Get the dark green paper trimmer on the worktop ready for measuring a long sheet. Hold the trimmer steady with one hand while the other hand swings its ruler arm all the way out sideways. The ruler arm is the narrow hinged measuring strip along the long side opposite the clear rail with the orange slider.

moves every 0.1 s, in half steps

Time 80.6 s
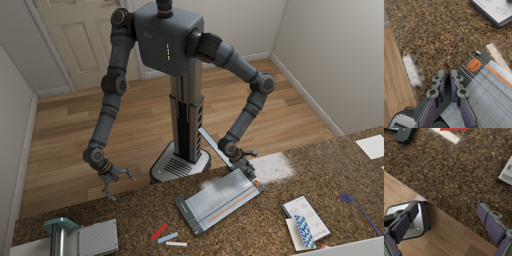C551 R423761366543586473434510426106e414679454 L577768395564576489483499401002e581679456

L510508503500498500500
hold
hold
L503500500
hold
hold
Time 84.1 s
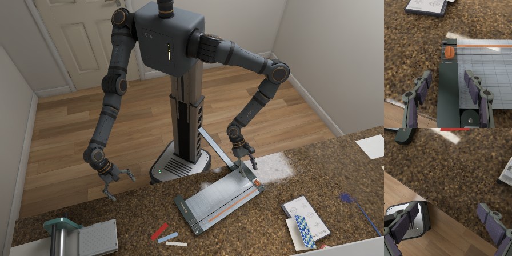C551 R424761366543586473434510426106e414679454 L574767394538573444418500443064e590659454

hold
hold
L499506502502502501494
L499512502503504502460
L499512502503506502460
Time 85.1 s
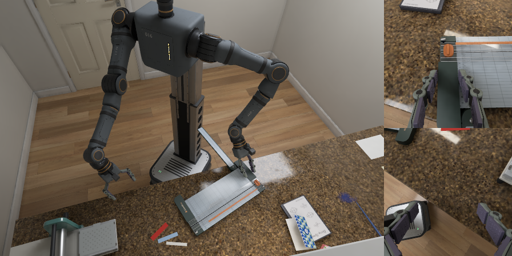C551 R424761366543586473434510426106e414679454 L574769394535575444416499446042e590659455

L502504501503500500490
L502504501503500500490
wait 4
L500502500503498500500
L497500498503494500500
L495500496501490498500
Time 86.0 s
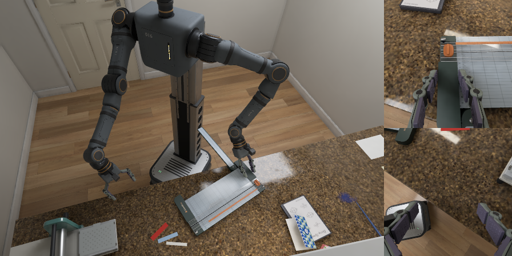C551 R424761366543586473434510426106e414679454 L574769394535575445416499445042e590659454

L492500494501482498500
L486500489501474498500
L479500484500470500500
L481500483500472500500
L481500483499474502500
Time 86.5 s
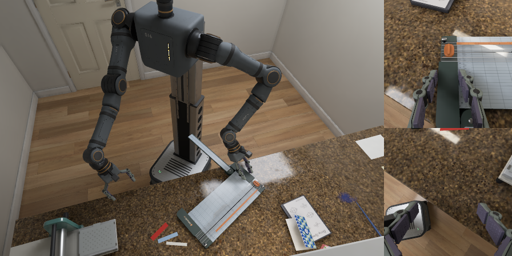C551 R423761366543586473434510426106e414679454 L570769391547575454429501429042e586670461

L481500483499476502500
L482500481499476502500
L480500480499476502500
L486500479499476502500
L511500483499484502500
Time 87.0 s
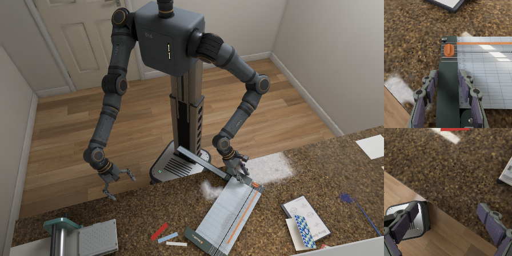C551 R424761366543586473434510426106e414679454 L566769387555575465446501416041e578684463

L540500488499492502500
L556500495497492500500
L556500505498484499500
L542500514498478499500
R501496506 L530502520500474497500
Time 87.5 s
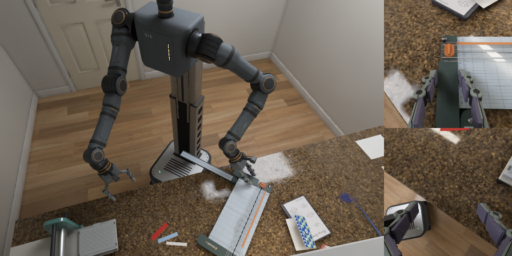C551 R424761365543586473434510426106e414679454 L575769386558576469453500411042e582678457

L521502526500472497500
L517502528501470498500
L517502531500470500500
R502496504 L517502531500470500500
L516502532500470500500
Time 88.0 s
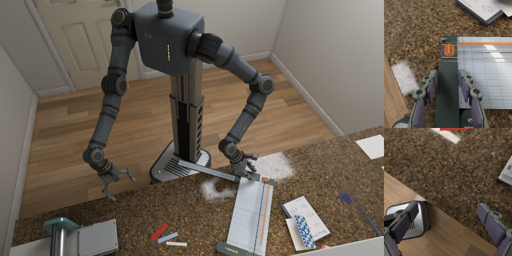C551 R423761365543586473434510426106e414680454 L578769391563575483474500403041e581680457

L513502530501470498500
R501496506 L511502528501474498500
L509500527501478498500
L509500522500484500500
L506498515500488500500
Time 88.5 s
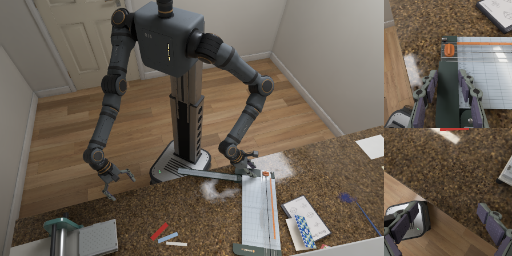C551 R423761365543586473434510426106e414679454 L579769395565575493490500401041e580681456

hold
hold
L502496507
hold
hold
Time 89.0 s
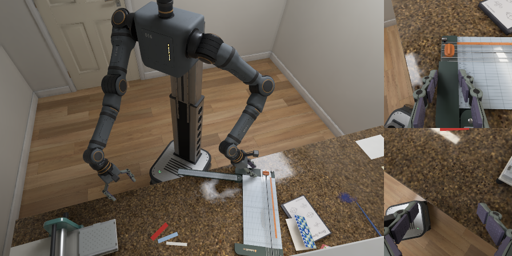C551 R424762365543586473434510426106e414679454 L579769396565576494491500400041e580680456

L504496505501498498514
L501490506
L501474506500498497500
L497456508497500498540
L488438516489506494540
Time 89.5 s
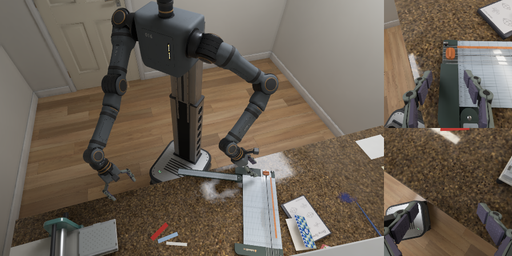C551 R424761366543586473434510426106e414679454 L579763397566575493491498400069e583676454

L478428529483512489540
L470426535480516487531
L471430538478518486500
L476446532483514489500
L483462522489510492500
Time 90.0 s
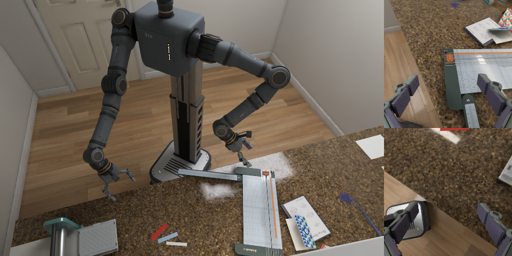C551 R423761366543586473434510426106e414679454 L573749404570566473478484404106e588658445

L492480511494504495500
L498490506
hold
hold
hold
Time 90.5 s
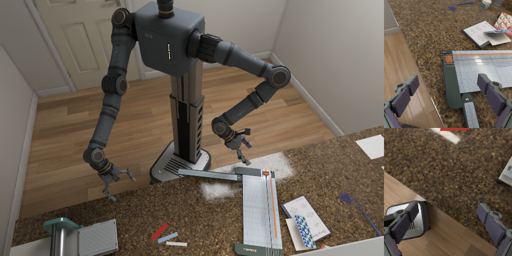C551 R424761365543586473434510426106e414679454 L572747405571564471477483404106e589658446

hold
hold
hold
hold
hold
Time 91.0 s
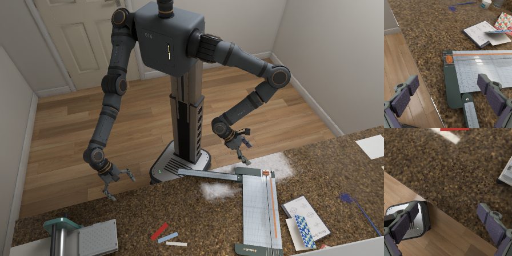C551 R424761365543586473434510426106e414679454 L572747405571564472477483404106e589658446

done
